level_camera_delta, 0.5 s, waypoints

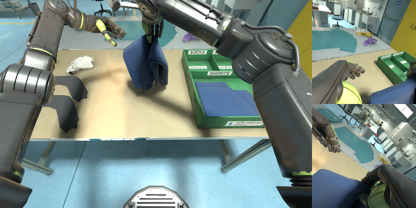R -27 245 549, 0 98 20, 0 -20 98, 3, tips 13 43 122, 23 60 126, 4 62 126, -13 57 122, -27 56 110. L -165 260 596, 72 67 -15, -20 -1 -98, 90, tips 15 5 125, 21 -100 125, 4 -99 125, -13 -100 122, -28 -99 105. Base. Head 0 50. Camera 1354, 0 77 64, 100 0 0

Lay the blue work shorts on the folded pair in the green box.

R500499500500500500497t507528485i497479491m500488495r500498499l500500500 L511511497500500500499t500500500i500500500m500500500r500501500l500500500 B500500500
